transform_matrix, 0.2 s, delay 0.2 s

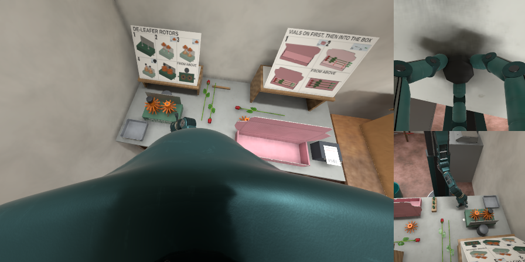R 398 101 26, 0 0 -100, -37 -93 0, 35, tips 0 -26 152, 21 12 152, -23 13 152. Base. Camera 87 -1 863, 38 -1 -93, -2 -100 0
matrix: 0.929 -0.369 0.003 0.398 -0.369 -0.929 0.000 0.101 0.002 -0.001 -1.000 0.026; gripper: 0.035; thumb: 0.000 -0.026 0.152; index: 0.021 0.012 0.152; middle: -0.023 0.013 0.152
base: 0.000 0.000 0.000

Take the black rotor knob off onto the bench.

matrix: 0.930 -0.368 0.002 0.398 -0.368 -0.930 0.000 0.101 0.002 -0.001 -1.000 0.025; gripper: 0.041; thumb: 0.000 -0.030 0.152; index: 0.023 0.014 0.152; middle: -0.026 0.015 0.152
